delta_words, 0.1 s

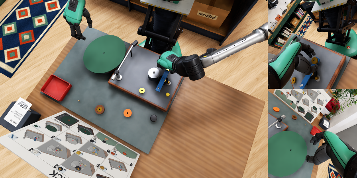R -239 538 435, 0 100 1, -47 1 -88, 48, tips 15 15 125, 24 79 126, 7 79 125, -10 40 66, -21 39 59. L 115 642 303, 0 100 -1, 52 0 -85, 33, tips 15 -22 124, 24 -71 125, 6 -71 126, -10 -40 66, -21 -39 59. Base. Camera 1588, -6 95 30, 100 6 0

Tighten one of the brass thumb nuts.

R right 0 open 1t500500500i500500500m500501500r500500499l500500500 L right 1 down 1 ccw 27 tipleft 1 open 1t500500500i499499499m501499499r500500500l501500500 B500500500
